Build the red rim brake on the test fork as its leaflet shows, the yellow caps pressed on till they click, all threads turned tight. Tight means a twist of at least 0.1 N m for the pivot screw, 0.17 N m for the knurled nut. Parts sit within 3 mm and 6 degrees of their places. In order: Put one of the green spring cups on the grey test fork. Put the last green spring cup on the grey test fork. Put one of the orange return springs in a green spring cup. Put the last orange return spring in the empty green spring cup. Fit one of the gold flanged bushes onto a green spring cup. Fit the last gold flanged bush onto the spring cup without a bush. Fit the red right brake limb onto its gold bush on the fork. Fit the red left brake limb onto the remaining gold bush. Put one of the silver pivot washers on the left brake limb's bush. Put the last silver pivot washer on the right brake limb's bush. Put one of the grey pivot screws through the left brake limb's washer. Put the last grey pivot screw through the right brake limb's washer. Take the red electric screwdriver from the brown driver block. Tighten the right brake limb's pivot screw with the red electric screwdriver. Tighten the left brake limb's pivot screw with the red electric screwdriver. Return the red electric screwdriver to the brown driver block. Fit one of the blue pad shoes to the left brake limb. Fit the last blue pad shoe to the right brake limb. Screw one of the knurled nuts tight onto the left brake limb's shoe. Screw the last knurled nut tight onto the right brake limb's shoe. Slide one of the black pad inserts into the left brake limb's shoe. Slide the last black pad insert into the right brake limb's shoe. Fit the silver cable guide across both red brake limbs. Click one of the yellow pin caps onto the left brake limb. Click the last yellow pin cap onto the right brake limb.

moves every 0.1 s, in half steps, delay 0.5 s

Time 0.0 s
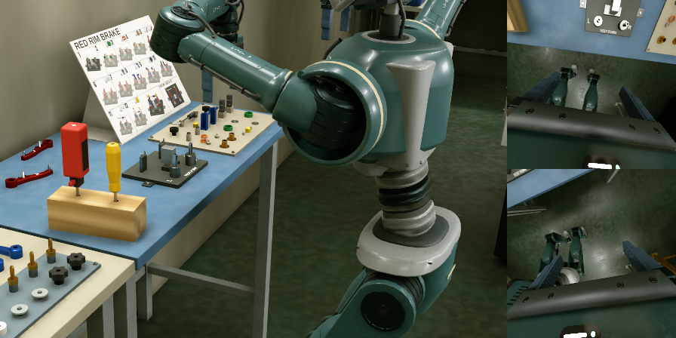C523 R556596701500600500547500589110e628559711 L490623656500600500547500588110e472573583

hold
R500494500 L500494500
R500482500e500482500 L500482500e500482500
R500466500e500464500 L500466500e500464500
R500454500e500454500 L500452500e500454500
R500446500e499452498 L500446500e502452499
R500452500e499454498 L500452500e500456500
R500458500e500456500 L500456500e500458500
R500462500e501460502 L500462500e500460500
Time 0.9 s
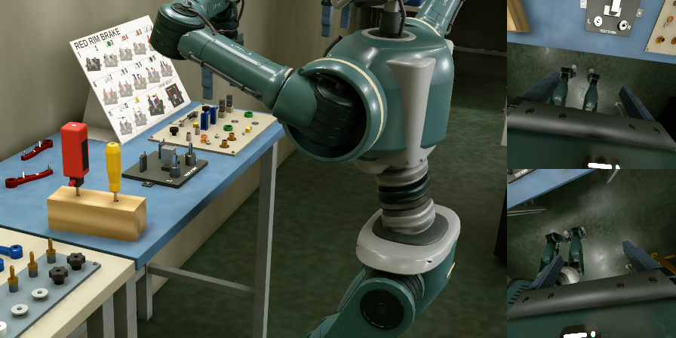C523 R556593701500600500547500588110e628558711 L490620656500600500547500588110e472571583

R500470500e502464504 L500470500e498462501
R500486500
hold
hold
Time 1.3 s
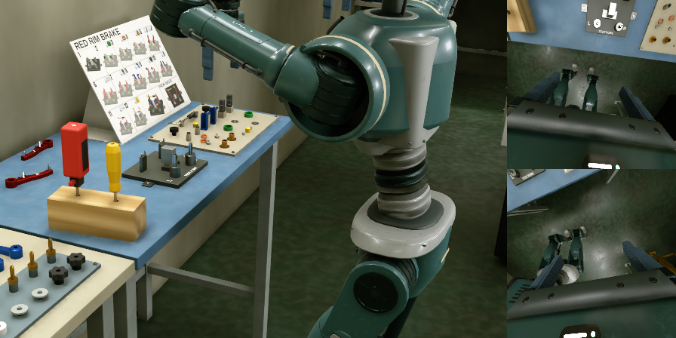C523 R556582701500600500547500588110e628548710 L490609656500600500547500588110e472561583

hold
L500498500
hold
hold
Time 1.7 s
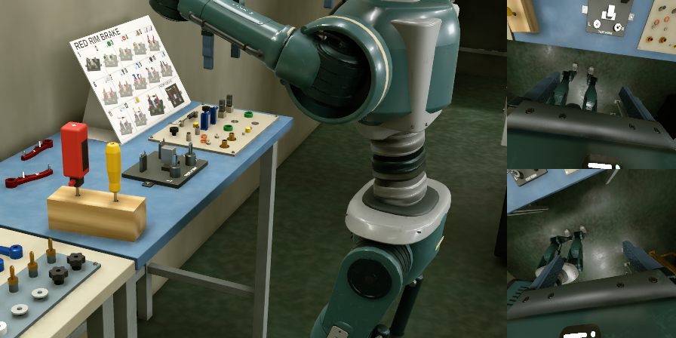C523 R556578701500600500547500589110e628540711 L490604656500600500547500588110e472554583

R502502504498504501500
R501504508499508503500
R501506513497512503500
R503510516495518504500e512516502
R501514519493522505500e516520502
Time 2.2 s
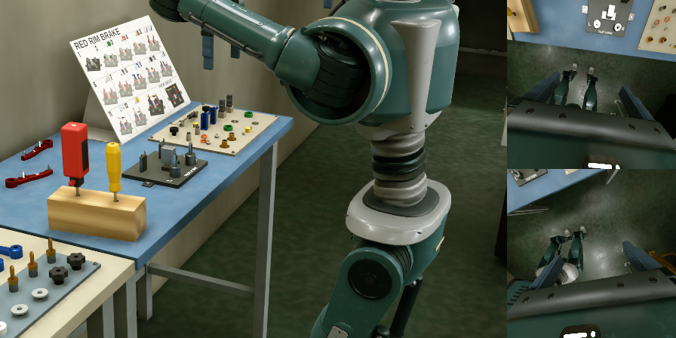C523 R556577701500600500547500589110e628541711 L490604656500600500547500588110e472554583

R502516521494524507500e515526505
R502518525492526508500e516532508
R500524526490528507500e515536509
R498528527489532505500e513538510
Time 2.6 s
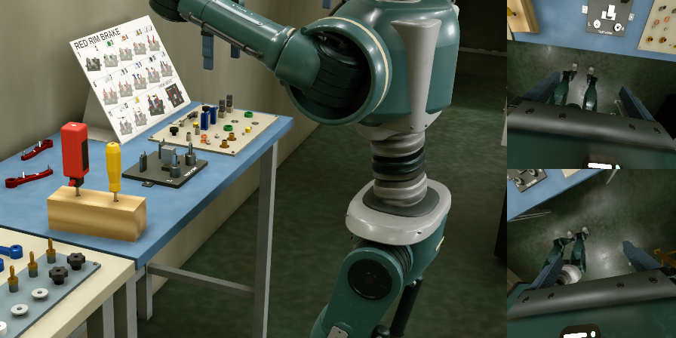C523 R556579703498600498553503585110e629543712 L490604656500600500547500588110e472554583

R496532526487534505500e509542511
R493536525487532505500e508546514
R490542524486532504500e503550516
R486544519486534502500e494550518
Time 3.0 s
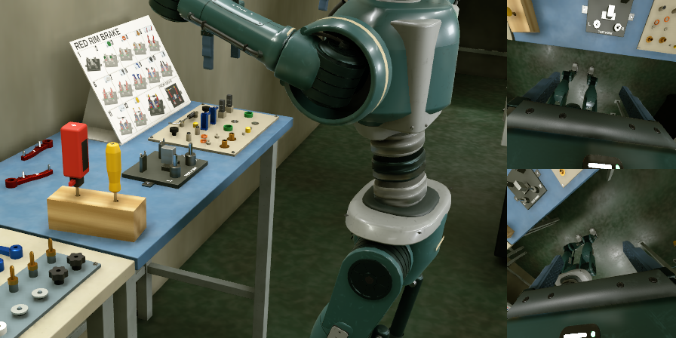C523 R556582708492599493567511573110e632548713 L490604656500600500547500588110e472554583

R480546515485534500500e493550518
R475548513486530497500e485550521
R471548508486528497500e476542521
R467550503487528495500e474540522
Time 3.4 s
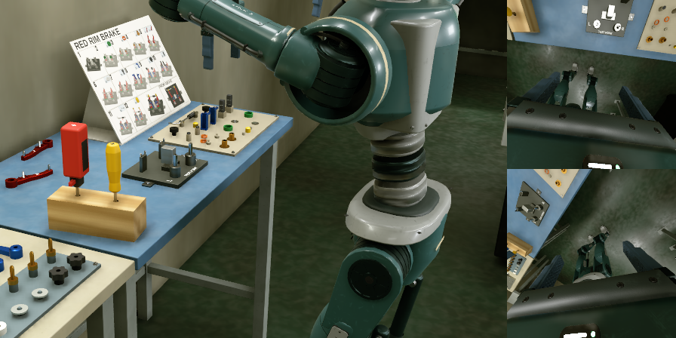C523 R555590713486598486582520553110e635558715 L490604656500600500547500588110e472554583

R462548498489526494500e471536523
R461548495492524492500e464532524
R460546493494522492500e461526521
R459544491495522489500e457522520
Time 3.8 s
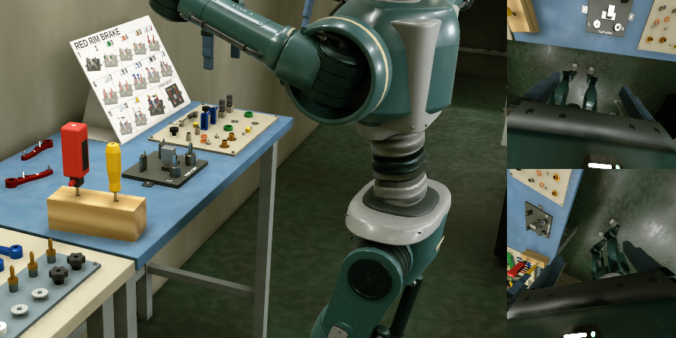C523 R550602716482596478593524526110e632571720 L490604656500600500547500588110e472554583

R459540491499520487500e456514519 Le502496499
R462538492502518488500e456508519
R462534492506518489500e452498516 Le500502500
R466532492508518488500e453492513
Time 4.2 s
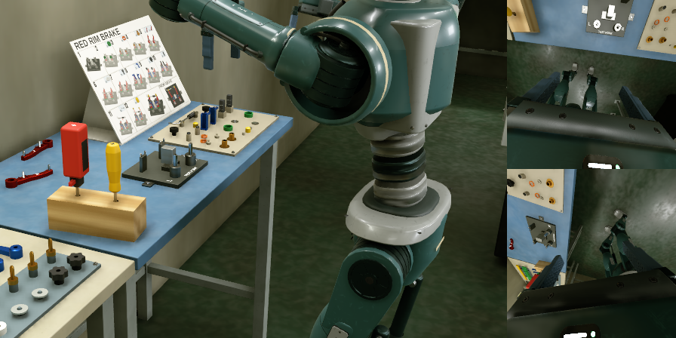C523 R542612716483595474598520507110e624578725 L490604656500600500547500588110e472554583

R472528496510516487500e459488511 Le500498500
R476526499511516489500e460486508 Le502498499
R477520503511514491500e466486506
R483516505512512493500e471480504
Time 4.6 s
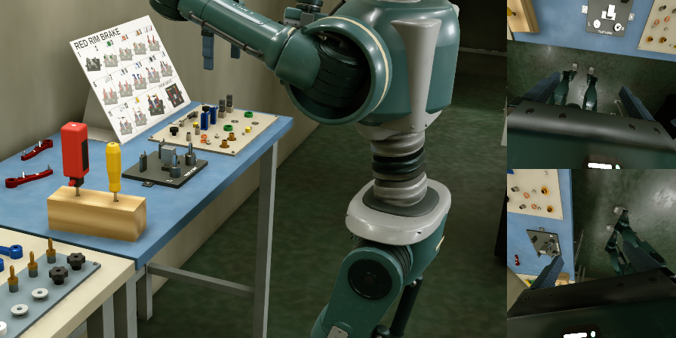C523 R533621714488597477599511493110e614580729 L490604656500600500547500588110e472554583

R485514506512512493500e476482504
R488510507513512495500e479482502
R493510509511510495500e483484501
R493506509509508496500e485484500
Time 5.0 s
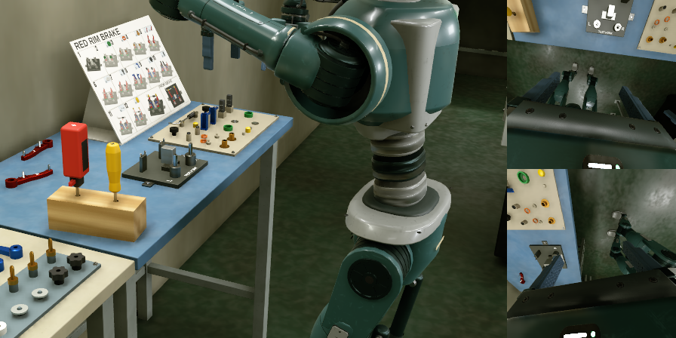C523 R528626714494599486598503482110e605577731 L490604656500600500547500588110e472554583

R495504509507506497500e489486500
R496502506507506497500
R499502503
R499502503
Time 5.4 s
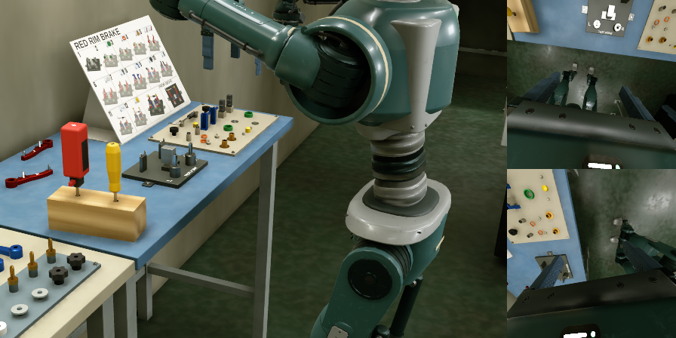C523 R525628715497600494597501475110e601574731 L490604656500600500547500588110e472554583

hold
R500500500
hold
hold
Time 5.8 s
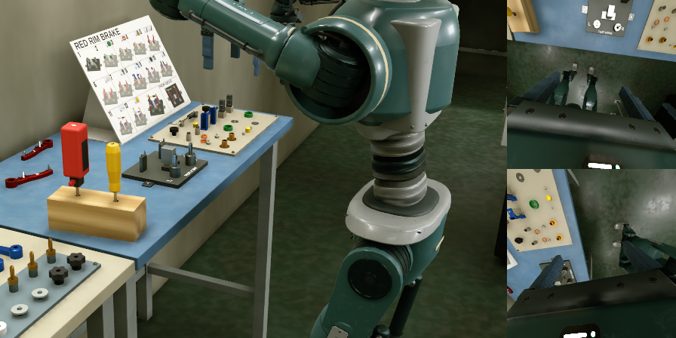C523 R524629717500600500595500470110e598571731 L490604656500600500547500588110e472553583

B503499499
B512497498
B525494495
B538490492
B549487489
B556485488
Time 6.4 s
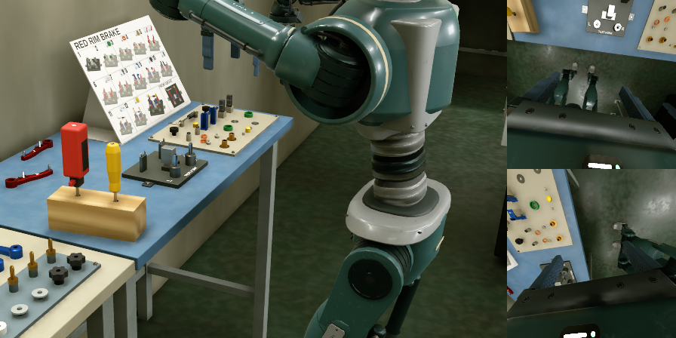C523 R524629717500600500595500470110e598571731 L490604656500600500547500588110e472554583

B559485488
B558485488
B552486489
B545488490
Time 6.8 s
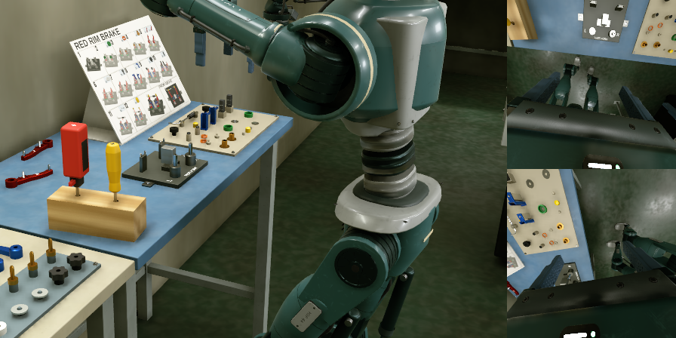C523 R519629724500600500595500469110e593571738 L484604663500600500548500588110e464553591

B533491493
B520495496
hold
hold
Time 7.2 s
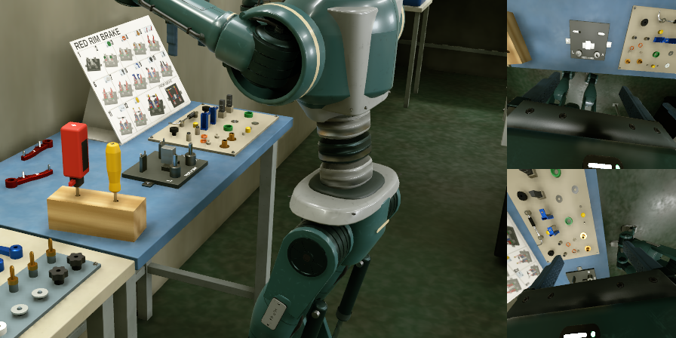C523 R504629743500600500594500465110e579571754 L467604684500600500551500586110e445554612

hold
hold
hold
hold
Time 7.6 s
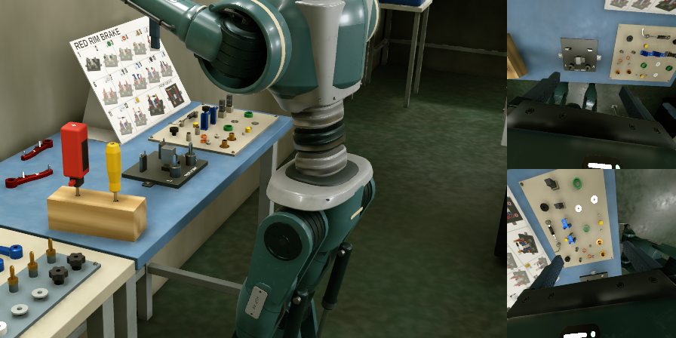C523 R496630756500600499593500463110e571571765 L457604698500600500553500585110e434554626

hold
R498520501500500500460 L495500478500488500500
R493542503500500500460 L487500453500476500500
R488566503500500500460 L479500429500462500500
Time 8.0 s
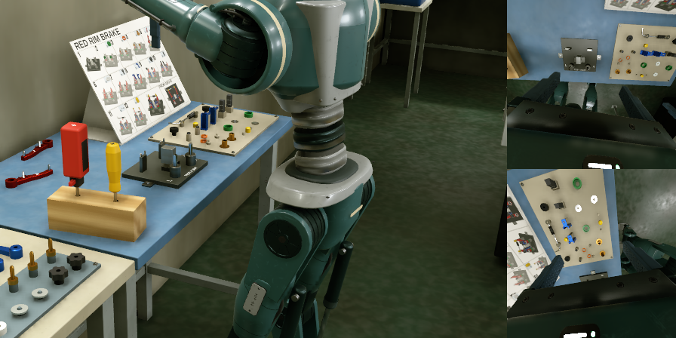C523 R496629755500600500593500463110e571571765 L458604697500600500553500585110e434554626

R487582505500500500460 L473500411500452500500
R487592505500500500460 L471500401499446498500
R487594505501500502460 L470500398499446498500e482492395
R489590505501500502466 L469500396500444500500e491492391
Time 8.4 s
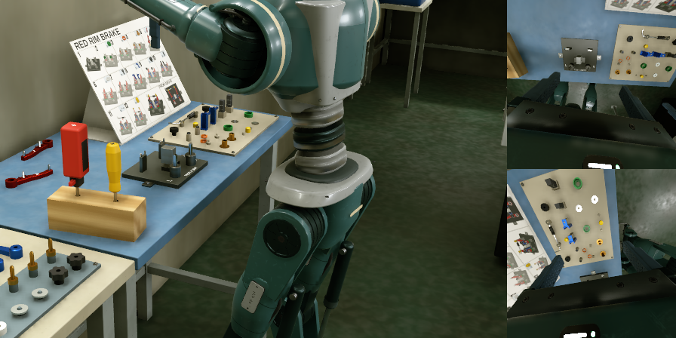C523 R496631756500600500593500463110e571571765 L457604696500600500550500586110e433553624

R493578503 L472500397498444501500
R496566502e477514501 L472500397497444499500
R498556501 L469498396497444499500
R500542500 L469500396499444498500
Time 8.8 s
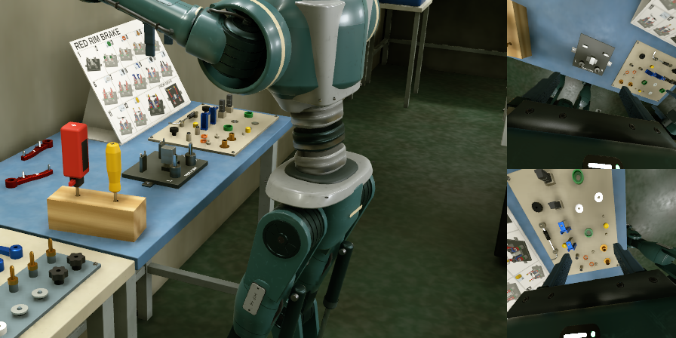C523 R493647757500600500593500463073e566576766 L452604678500600500519500598110e427552607

R500530500 L469500396500446500500
R500518500500502500500 L469500396498446501500
R500508500 L470500398498444501500e542528400
L470500398497444499500e548532404
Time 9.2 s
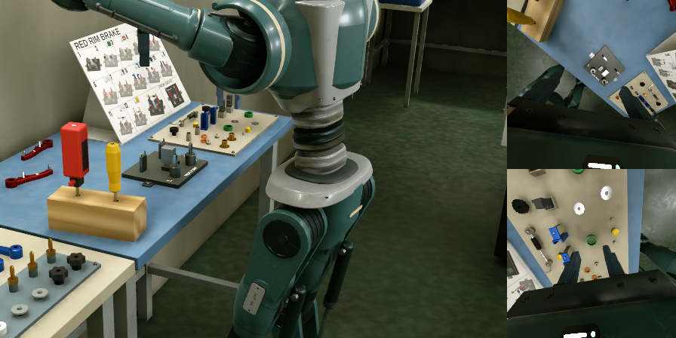C523 R492665758500600500593500464039e560580766 L445604656500600500478500598110e426552583

R500500500 L471500401497448499500
L475502415498454501500
L479508429498462501500
L484524446498472501500
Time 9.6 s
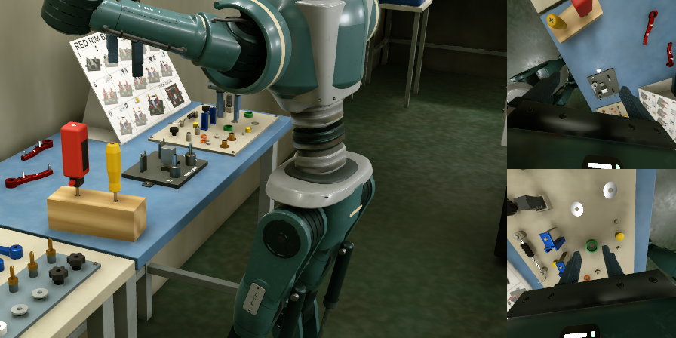C523 R492672758500600500593500463039e558583766 L438604631500600500437500577110e434559553

L488540462500480500500
L493542479500488500500
L497536493
L499522498
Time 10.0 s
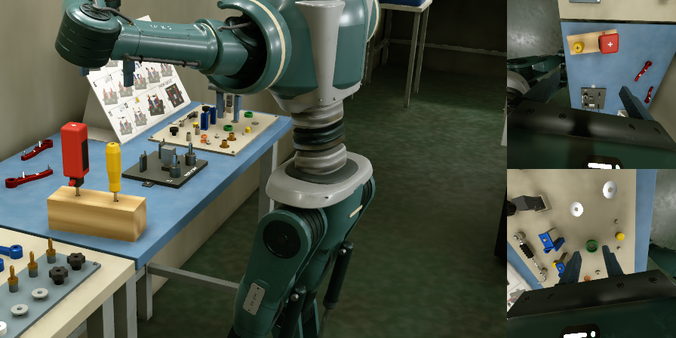C523 R492672758500600500593500463039e558583766 L432605613500600500415500552110e441566540

hold
hold
hold
R500516500
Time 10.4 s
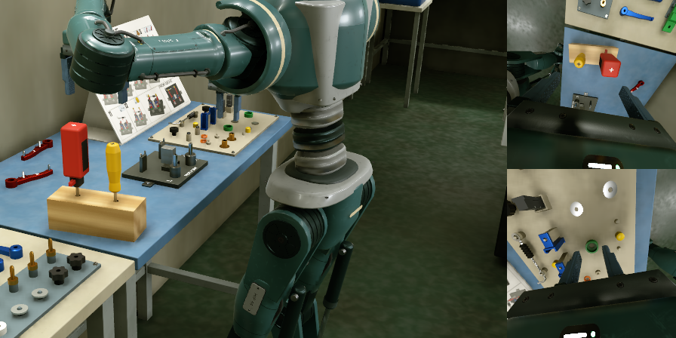C523 R492672758500600500593500463039e558583766 L430612604500600500407500537110e447573533

R503532501
R503536501
R501530502
R500518500500498500500
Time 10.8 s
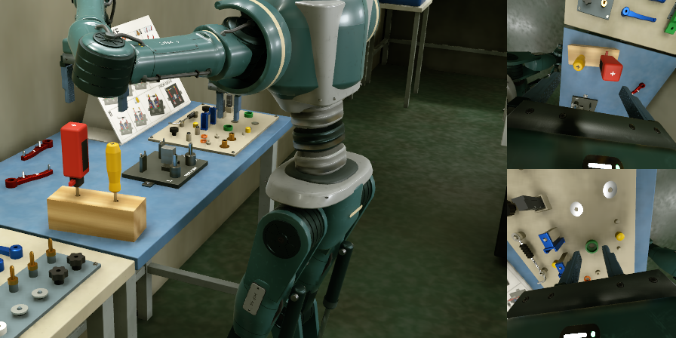C523 R492672758500600500593500463039e558583766 L430614604500600500407500537110e448574532

hold
hold
R500500500500500500461
hold
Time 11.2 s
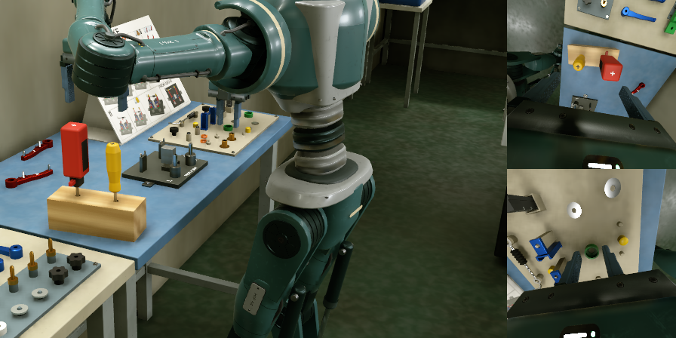C523 R492679758500600500593500463039e556585766 L430614604500600500407500537110e448574532

hold
hold
hold
hold
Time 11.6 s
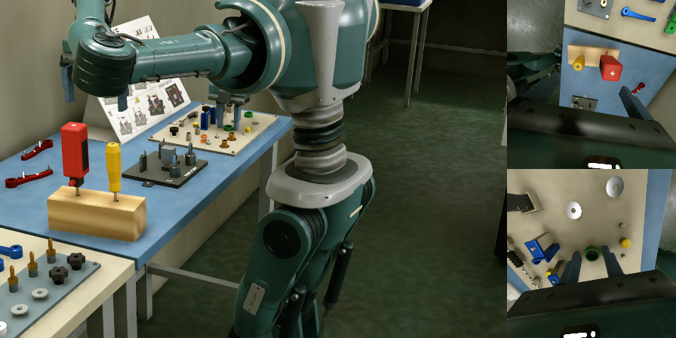C523 R492680758500600500593500464036e556586766 L430614604500600500407500537110e448574532

R500476500
R502450499
R500432494
R496426484
R488432466
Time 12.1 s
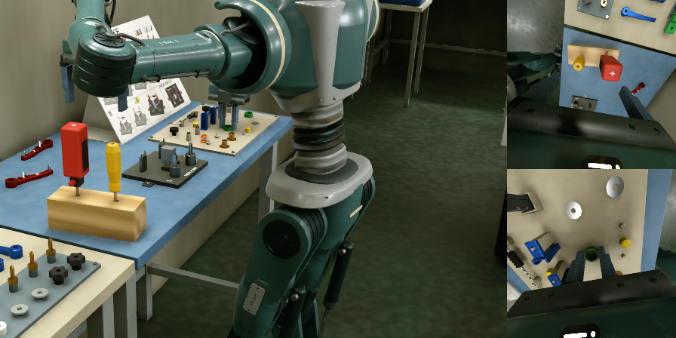C523 R492680758500600500593500464026e556586766 L430614604500600500407500537110e448574532

R483446449e483476501 Le500500500
R478466433
R476484421 L500500500
R470496408
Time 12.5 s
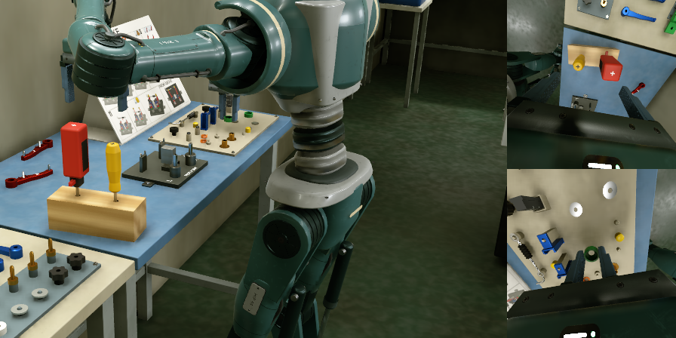C523 R492669757500600500593500464026e560581766 L430614604500600500407500537110e448574532

R466500399
R466500395
R466500395e413498478
R467500397
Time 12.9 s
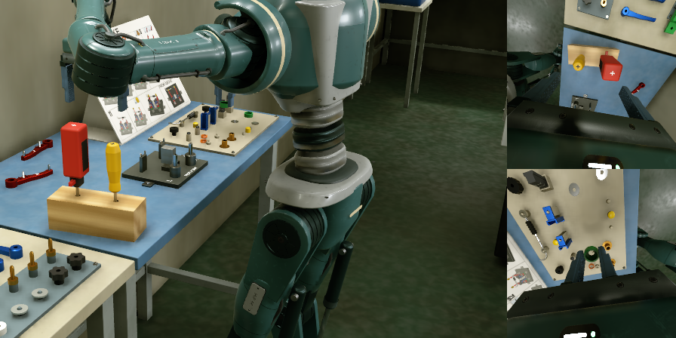C523 R488659747500600500593500464026e556578766 L430614604500600500407500537110e448574532

R466500395
R466500395
R465500396
R465500396500502500500
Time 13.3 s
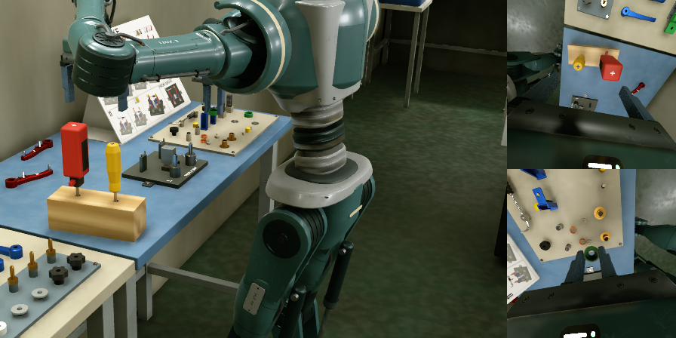C523 R481659723500600500593500463026e536579763 L430614604500600500407500537110e448574532

R466500395e416506435
R470500402
R471498410
R477500429
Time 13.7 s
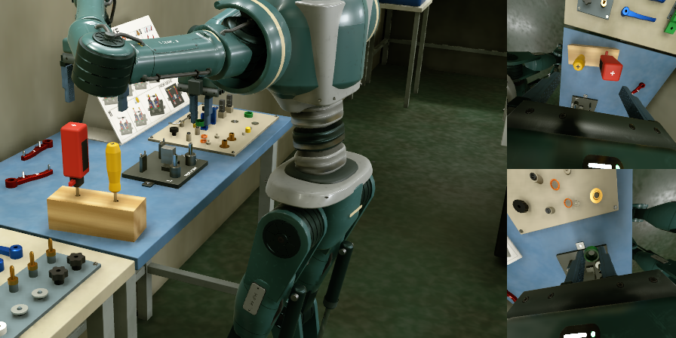C523 R474659703500600500593500464026e521580757 L430614604500600500407500537110e448574532

R483504451
R491510473
R495514489
R499514498
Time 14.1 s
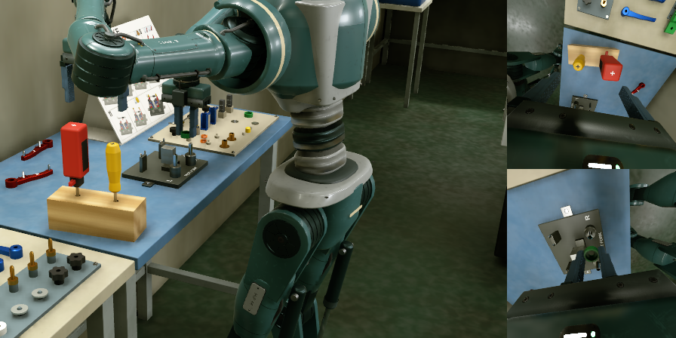C523 R466659679500600500593500463026e500583739 L430614604500600500407500537110e448574532

R499508498
R500504500
hold
hold
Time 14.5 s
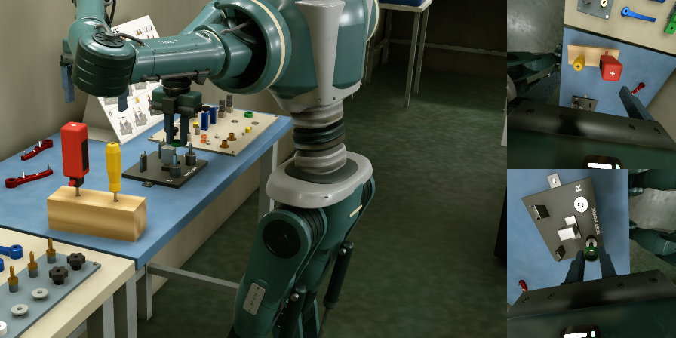C523 R463659670500600500593500463026e496584734 L430614604500600500407500537110e448574532

hold
hold
R499502498
R499506498
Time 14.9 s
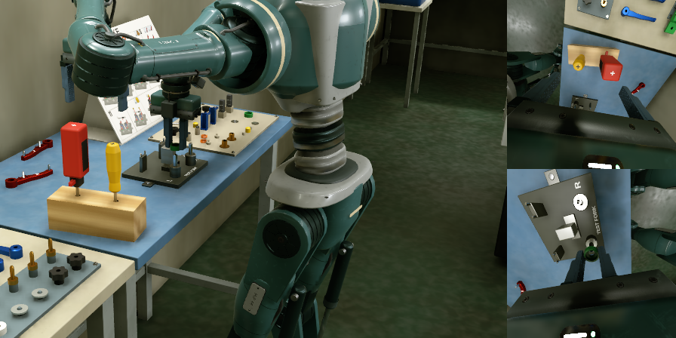C523 R462661669500600500593500463026e495585733 L430614604500600500407500537110e448574532

R499510498500498500500
R497512499
R498512501
R500510500
R500510500
R500510500
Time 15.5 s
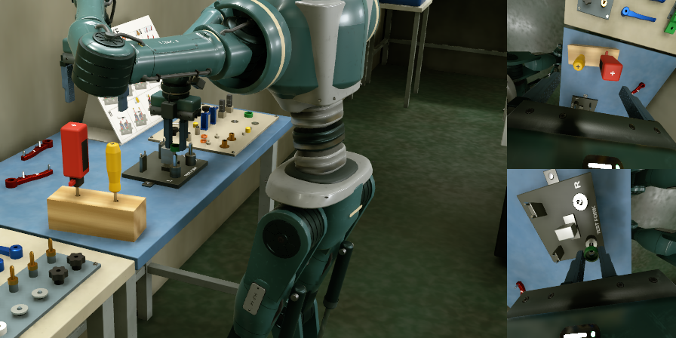C523 R462662669500600500593500463026e495586733 L430614604500600500407500537110e448574532

R500512500
R500512500
R500510500
R500510500
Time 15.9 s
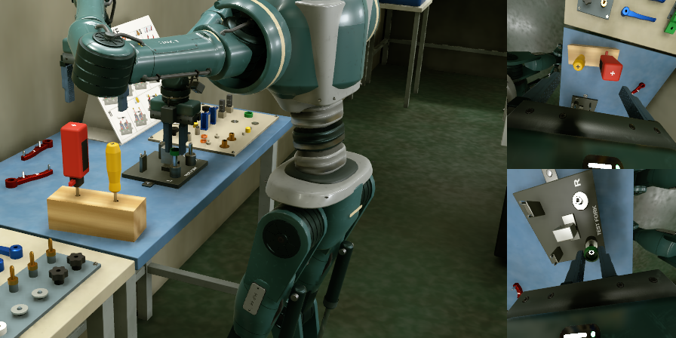C523 R462665669500600500593500464026e495587733 L430614604500600500407500537110e448574532

R500510500
R500510500
R500510500
R500512500
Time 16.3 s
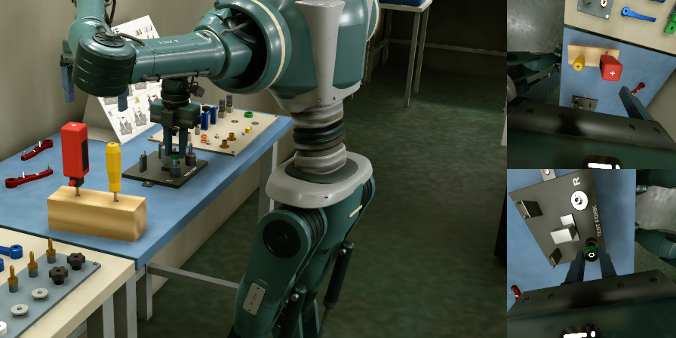C523 R462667669500600500593500464026e495588732 L430614604500600500407500537110e448574532

R500512500
R500510500
R500506500
hold
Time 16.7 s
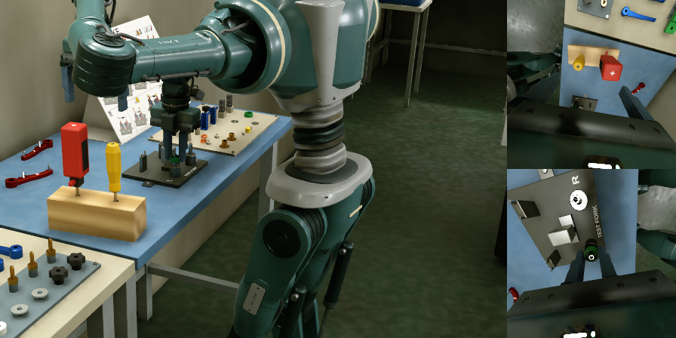C523 R462669669500600500593500464026e495590732 L430614604500600500407500537110e448574532

hold
R500500500500500500510
R500500500500500500509
hold
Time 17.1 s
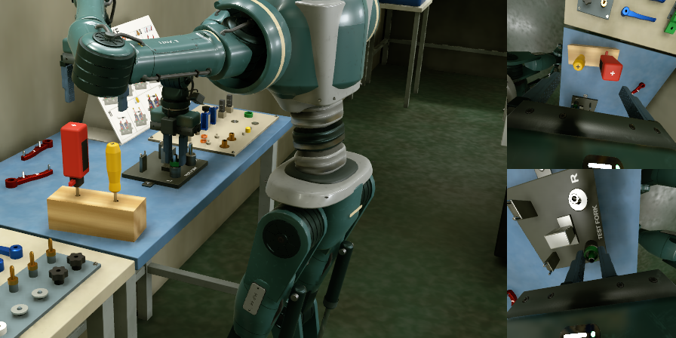C523 R462672669500600500593500464026e495591732 L430614604500600500407500537110e448574532

hold
hold
R500482500
R500460500
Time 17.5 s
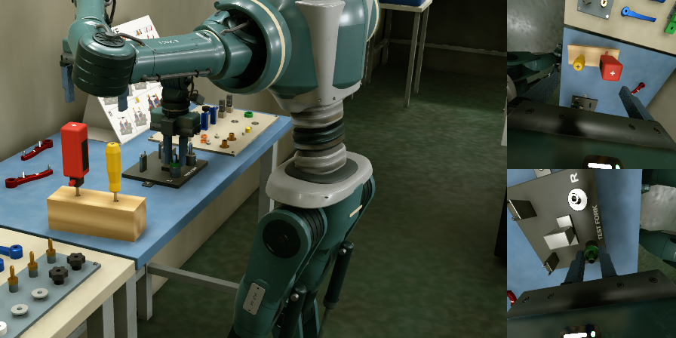C523 R462672669500600500593500464030e495591732 L430614604500600500407500537110e448574532

R503450507
R507456517500500500504
R511470530
R515486546
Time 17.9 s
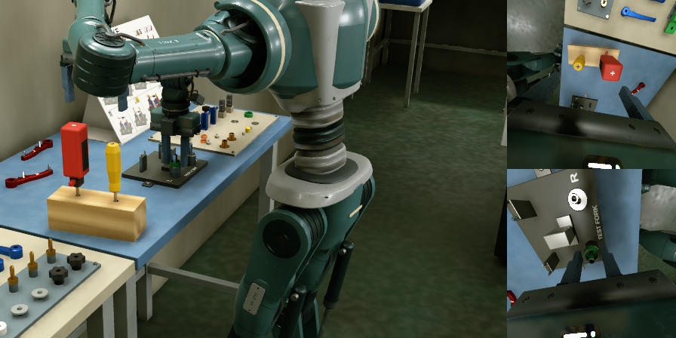C523 R462672669500600500593500464035e495591732 L430614604500600500407500537110e448574532

R524496568
R532500586
R536500600e575482570
R537500604e583480567
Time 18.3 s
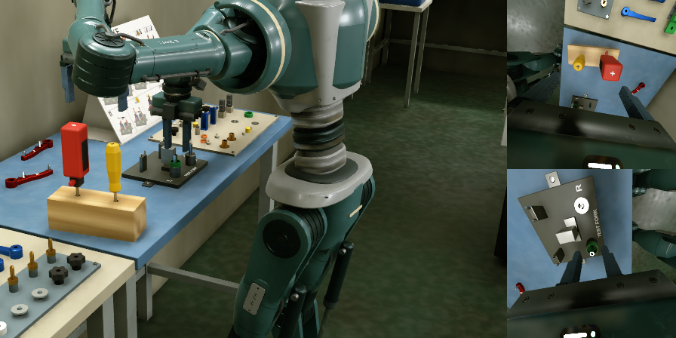C523 R463662671500600500593500464039e496586734 L430614604500600500407500537110e448574532

R538500606e588486560
R538500606e592488554
R538500606e596488547
R538502606e596488538
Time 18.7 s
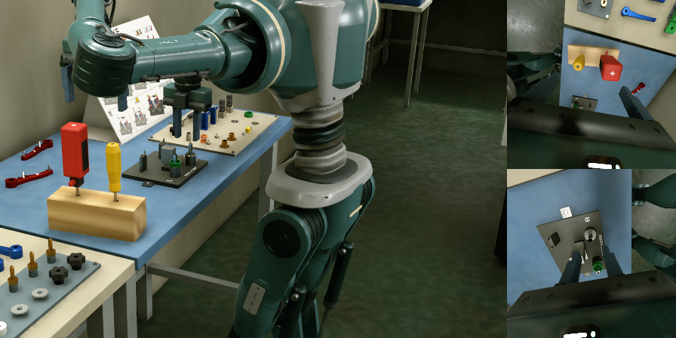C523 R470661690500600500593500464039e510582749 L430614604500600500407500537110e448574532

R538500606
R538500606
R536500606
R536500606
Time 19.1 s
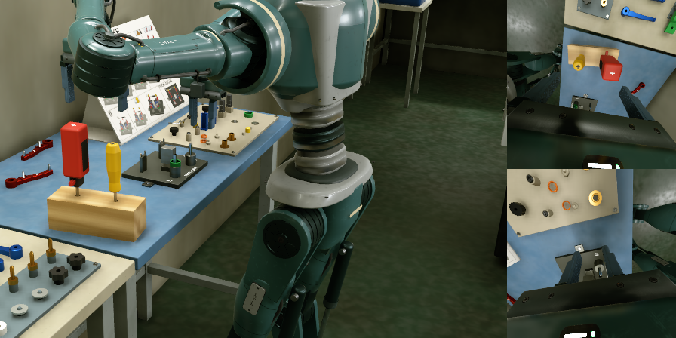C523 R477661710500600500593500464039e525580759 L430614604500600500407500537110e448574532

R536500606500502500500
R538500606
R538500606
R538500606e545498494
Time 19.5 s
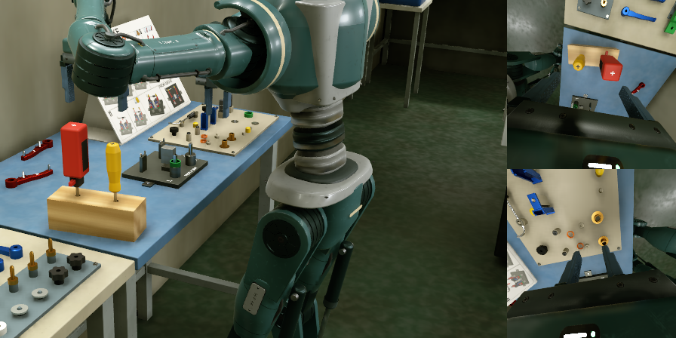C523 R487661736500600500593500464039e550579766 L430614604500600500407500537110e448574532

R535502604e534498494
R535502603e528498495
R531510589
R526518576
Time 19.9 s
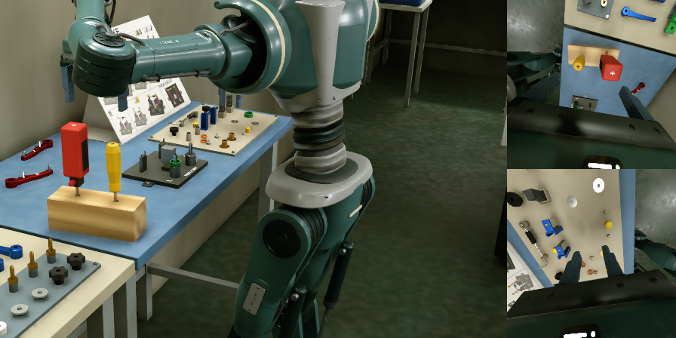C523 R495661759500600499593500463039e565579766 L430614604500600500407500537110e448574532

R519538555
R514554538
R508552518
R501540508
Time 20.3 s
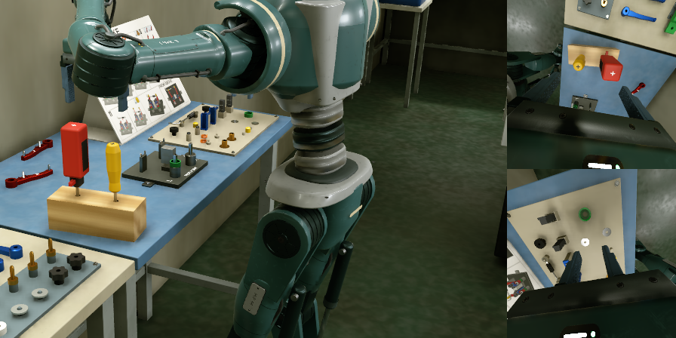C523 R503662780500600499593500463039e571579765 L430614604500600500407500537110e448574532

R499524503
R500512500
R500504500
hold
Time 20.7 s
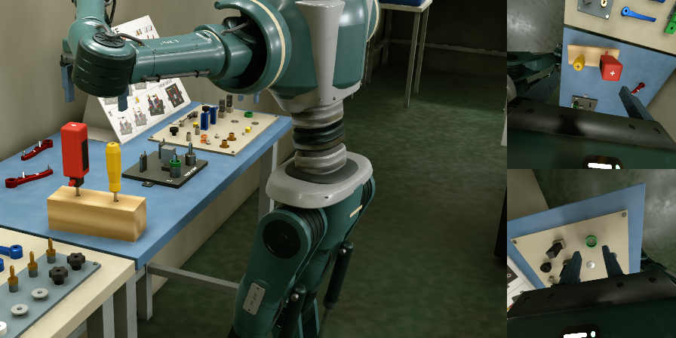C523 R506670789500600499593500463039e570581765 L430614604500600500407500537110e448574532

hold
hold
hold
R500512500
